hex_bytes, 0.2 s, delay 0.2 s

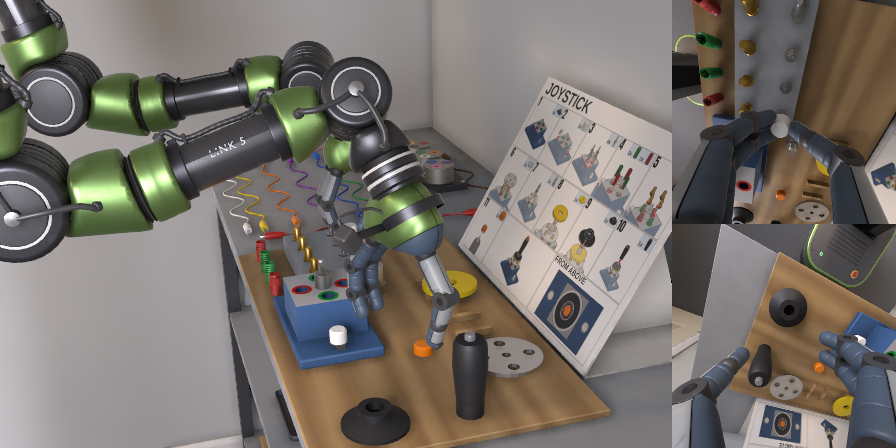R 44 460 866, -5 100 5, -69 -7 72, 76, tips 0 -47 146, 12 46 147, -12 46 147. L -3 504 1243, -8 100 -2, 95 8 31, 12, tips 0 13 145, 12 -17 146, -12 -16 146. Base. Camera 601, -2 37 93, 100 6 0

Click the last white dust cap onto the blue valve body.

80080080080080080063E8008008008008008008008008007217128438078078BBFF1800800800800800800800800800800800800
